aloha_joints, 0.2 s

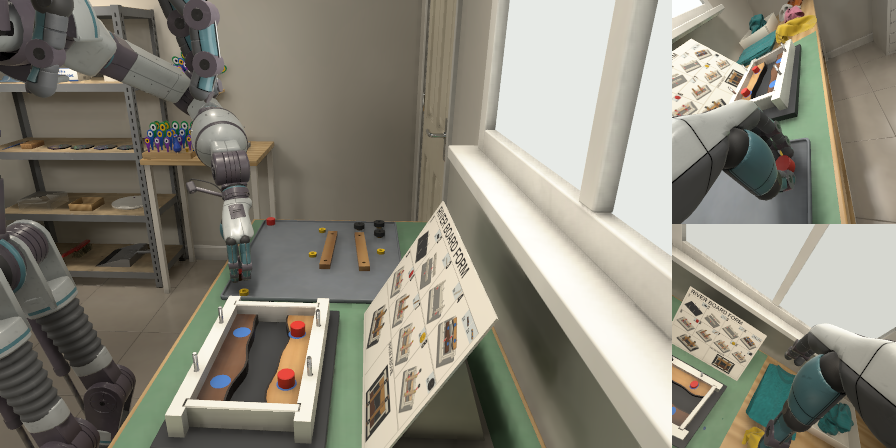R joints 74 94 -43 125 -96 76 -146, 497 -461 533, 0 0 -100, 100 0 0, 119, tips 21 -14 152, 30 130 154, 6 130 155. L joints 51 62 -82 125 51 -38 0, 411 134 48, 0 1 -100, -41 91 1, 19, tips 21 -38 153, 34 -77 155, 9 -78 154. Torso joints 559. Base. Camera 699 -873 561, -5 93 -36, 100 5 -1
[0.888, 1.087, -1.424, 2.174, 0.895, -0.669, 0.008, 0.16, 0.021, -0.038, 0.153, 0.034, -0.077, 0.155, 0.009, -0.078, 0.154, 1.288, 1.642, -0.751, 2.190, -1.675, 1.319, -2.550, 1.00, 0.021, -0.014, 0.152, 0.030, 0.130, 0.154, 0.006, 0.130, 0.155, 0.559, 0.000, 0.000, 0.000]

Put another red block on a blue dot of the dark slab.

[0.926, 1.018, -1.412, 2.190, 0.912, -0.747, 0.016, 0.04, 0.022, -0.049, 0.150, 0.033, -0.071, 0.153, 0.009, -0.074, 0.152, 1.288, 1.641, -0.752, 2.188, -1.675, 1.318, -2.551, 1.00, 0.021, -0.014, 0.152, 0.030, 0.130, 0.154, 0.006, 0.130, 0.155, 0.559, 0.000, 0.000, 0.000]
